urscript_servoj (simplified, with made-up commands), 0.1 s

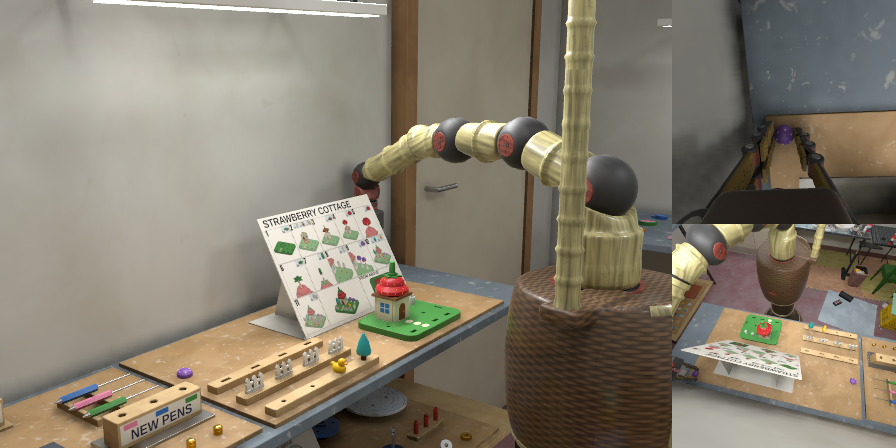R joints 8 72 10 32 0 65 70, 864 -115 32, 0 0 -100, -98 -21 0, 31. Torso joints 260. Base. Camera -771 1320 645, 76 -61 -21, -63 -78 -1
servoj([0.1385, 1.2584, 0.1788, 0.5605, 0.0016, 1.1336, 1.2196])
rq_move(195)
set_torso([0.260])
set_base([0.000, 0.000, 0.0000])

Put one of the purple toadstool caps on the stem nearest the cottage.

servoj([0.1385, 1.2453, 0.1790, 0.5670, 0.0022, 1.1400, 1.2196])
rq_move(204)
set_base([0.000, 0.000, 0.0001])
